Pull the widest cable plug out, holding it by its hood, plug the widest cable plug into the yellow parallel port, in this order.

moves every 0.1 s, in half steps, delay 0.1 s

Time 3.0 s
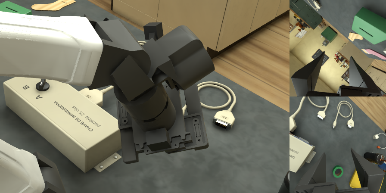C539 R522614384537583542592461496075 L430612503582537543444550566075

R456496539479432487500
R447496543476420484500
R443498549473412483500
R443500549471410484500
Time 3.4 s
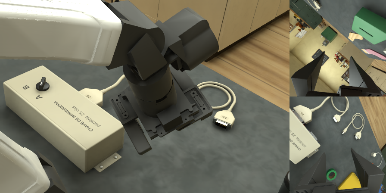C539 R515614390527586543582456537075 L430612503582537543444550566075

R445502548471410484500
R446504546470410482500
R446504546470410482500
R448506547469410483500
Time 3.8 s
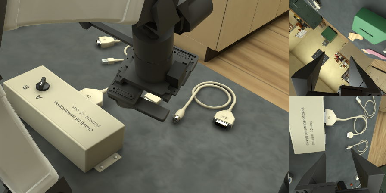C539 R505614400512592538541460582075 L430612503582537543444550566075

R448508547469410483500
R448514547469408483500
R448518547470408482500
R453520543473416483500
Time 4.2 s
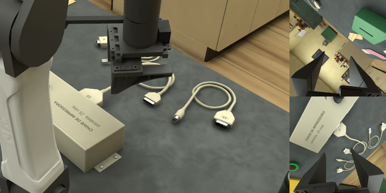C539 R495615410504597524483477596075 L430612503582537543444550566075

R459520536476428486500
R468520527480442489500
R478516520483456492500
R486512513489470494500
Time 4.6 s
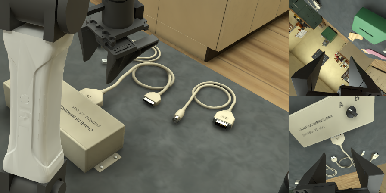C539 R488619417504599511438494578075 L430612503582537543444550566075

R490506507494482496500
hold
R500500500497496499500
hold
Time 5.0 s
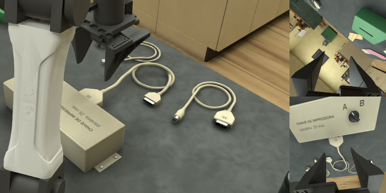C539 R485620419506600507428499569075 L430612503582537543444550566075

hold
R500504500
R499520494499502498500
R498540486501504497500
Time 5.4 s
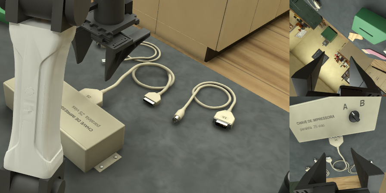C539 R485621419505600507428499569075 L430612503582537543444550566075

R496558482
R495568485504504498500
R496568491
R498560495502504499500
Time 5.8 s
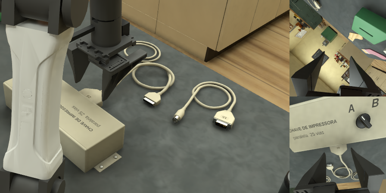C539 R485632416506600507429500571075 L430612503582537543444550566075

R502544499
R502530499
R500516500
hold
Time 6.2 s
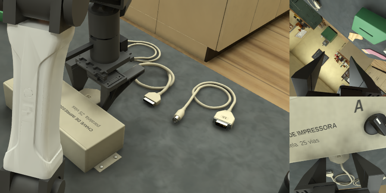C539 R484639416506599508430499571075 L430612503582537543444550566075

hold
R503504501500500500460
R503504501500500500460
R500502500500500500460
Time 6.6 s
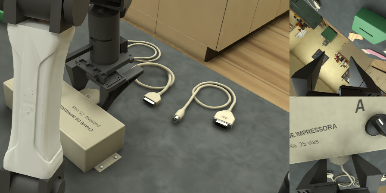C539 R485640416506600508430499571060 L430612503582537543444550566075

R503500497498500496460
R503502497498500496490
R505502496498500496490
R505502496498500496490
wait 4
R524498520509502490500
R541496543520502480500
R552492564527492473500
R565490578533484466500
R566490580533484466500
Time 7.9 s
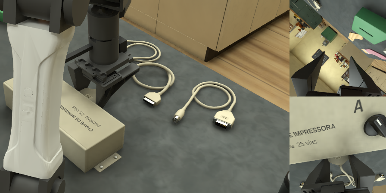C539 R485639417507599510429498570053 L430612503582537543444550566075

R565490578533494466500
R563488584535518469500
R564488590537540470500
R562488591538540472500
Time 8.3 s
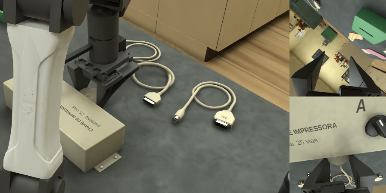C539 R485639417508599510429498571053 L430612503582537543444550566075

hold
R529494546520496485500
R517496519506482489500
R512498508500482491500
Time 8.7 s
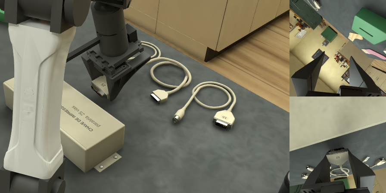C539 R492638427519595523436495577053 L430612503582537543444550566075

hold
hold
hold
hold
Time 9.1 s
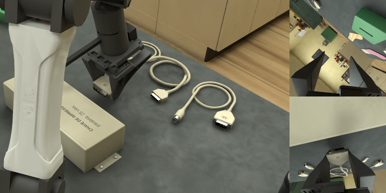C539 R492638427520595523432497573053 L430612503582537543444550566075

hold
R488500507498498501500
R468500507492498508500
R447502508484498514500
R432504510480496520500
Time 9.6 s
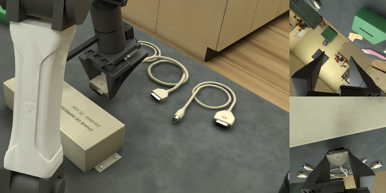C539 R489638428517597520431497573053 L430612503582537543444550566075

R428506516481496517500
R433506521485496515500
R447504523491498509500
R462502519
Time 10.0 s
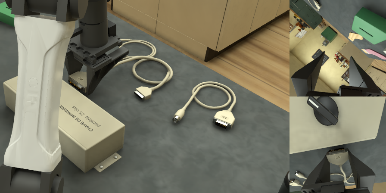C539 R477639431507599509430498571053 L430612503582537543444550566075

R476502510
R485502500
hold
R494500496
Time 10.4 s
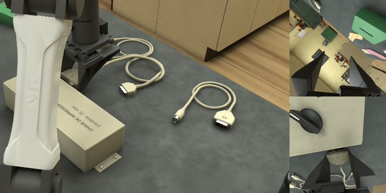C539 R473640433506599508430499571053 L430612503582537543444550566075

R495498498
hold
hold
hold
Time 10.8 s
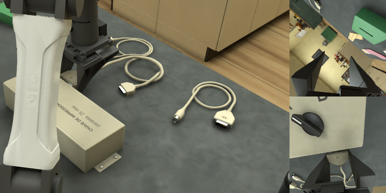C539 R472640432506600508430499571053 L430612503582537543444550566075

R492494501503500503500
R487492501
R487492499503500503500
R488496497
R489498494
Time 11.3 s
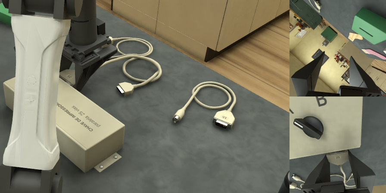C539 R471639432505599509430498571053 L430612503582537543444550566075

R489498494
R489498494502498504500
R491500491497498503500
R489500490496498506500
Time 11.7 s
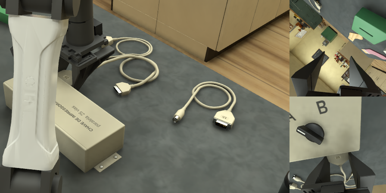C539 R470639431505599510430497571053 L430612503582537543444550566075

R489500490494498507500
hold
R487498490
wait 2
R467496460483498516500
R444492428469496529500
R427482399457490541500
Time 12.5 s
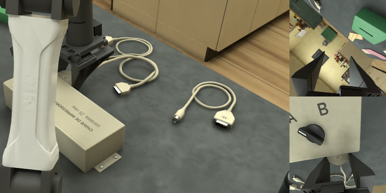C539 R469639430504600508429497571053 L430612503582537543444550566075

R413470372446484552500
R410466365443488554500
R409464363440494553500
R408464366437508550500
R407462368436522548500
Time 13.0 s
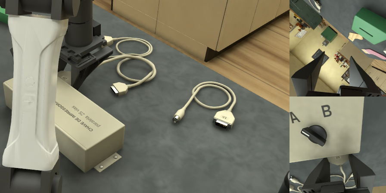C539 R468639429501600507426496567053 L430612503582537543444550566075

R403462364433522551500
R399458361432512554500
R398456359435500557500
R397454355434496558500
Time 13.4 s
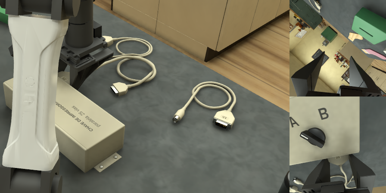C539 R467639428501600506430496572053 L430612503582537543444550566075

hold
R405456363436502554500
R428470396450502540500
R453484433467500525500
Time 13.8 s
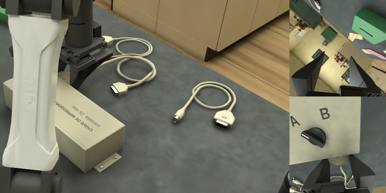C539 R467639428501600506429496570053 L430612503582537543444550566075

R481494471484500509500
R503500503501502497500
R512500517508502492500
R517502523511502491500
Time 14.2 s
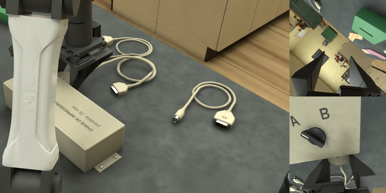C539 R469639430504600507429498571053 L430612503582537543444550566075

R507502510507502495500
R496502502502500499500
R495502498501500502500
hold
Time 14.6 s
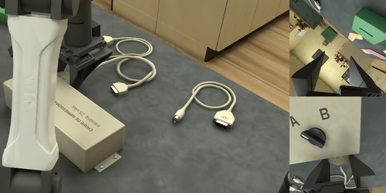C539 R469639430504600508429497571053 L430612503582537543444550566075

hold
R497502499500500500522
R498500501
hold
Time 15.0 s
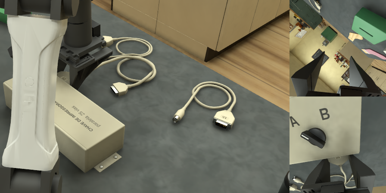C539 R469639430504600509429497571064 L430612503582537543444550566075

R500496500
R500482500
R501462502
R504436505503500497500
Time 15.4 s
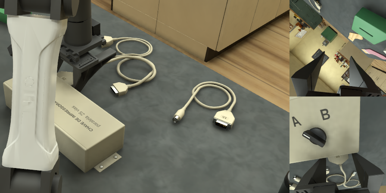C539 R469638430504600508430497571075 L430612503582537543444550566075

R504416505509500491500
R505406502516500486500
R499406498521500482500
R496420495520500480500
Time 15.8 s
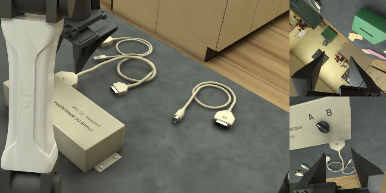C539 R470622431510598515429496570075 L430612503582537543444550566075

R495438493518502481500
R496462495512502488500
hold
hold
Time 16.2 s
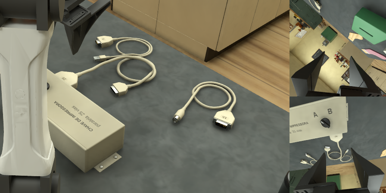C539 R469612430520595525429496570075 L430612503582537543444550566075

R502498499
hold
hold
hold
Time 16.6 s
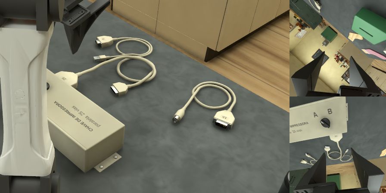C539 R469612430520595525429496570075 L430612503582537543444550566075

hold
hold
hold
hold
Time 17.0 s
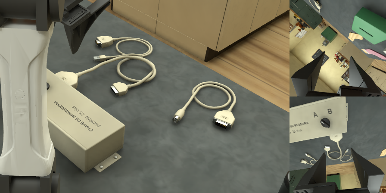C539 R469612430520595525429496570075 L430612503582537543444550566075

done
